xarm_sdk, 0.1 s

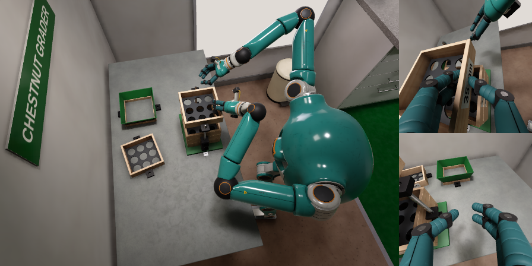R 509 -380 185, 76 6 -64, 8 -100 0, 24, tips 0 -21 145, 12 20 147, -12 20 147. L 434 -191 237, 57 -55 -61, -82 -34 -46, 4, tips 0 12 144, 12 -11 147, -12 -6 146. Base. Camera 490 422 1114, 2 -47 -88, -100 -5 0
right.set_servo_cartesian([508.6, -380.4, 184.6, 179.9, -50.0, 4.9])
right.set_gripper_position(159)
right.move_thumb(0.0, -20.9, 145.2)
right.move_index(11.5, 19.9, 146.7)
right.move_middle(-11.5, 19.6, 146.6)
left.set_servo_cartesian([434.4, -191.1, 237.3, -143.0, -40.2, -93.4])
left.set_gripper_position(26)
left.move_thumb(0.0, 12.5, 144.3)
left.move_index(11.5, -11.2, 146.6)
left.move_middle(-11.5, -5.9, 146.1)
base.move(0.0, 0.0, 0.0)

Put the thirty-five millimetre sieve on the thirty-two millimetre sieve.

right.set_servo_cartesian([508.7, -380.3, 184.6, 179.9, -49.9, 4.9])
right.set_gripper_position(161)
right.move_thumb(0.0, -20.9, 145.3)
right.move_index(11.5, 20.1, 146.7)
right.move_middle(-11.5, 19.7, 146.5)
left.set_servo_cartesian([434.4, -191.1, 206.1, -142.7, -40.1, -93.6])
left.set_gripper_position(0)
left.move_thumb(0.0, -11.9, 132.0)
left.move_index(11.5, 17.9, 129.4)
left.move_middle(-11.5, 15.2, 134.0)
base.move(0.0, -0.2, 0.0)
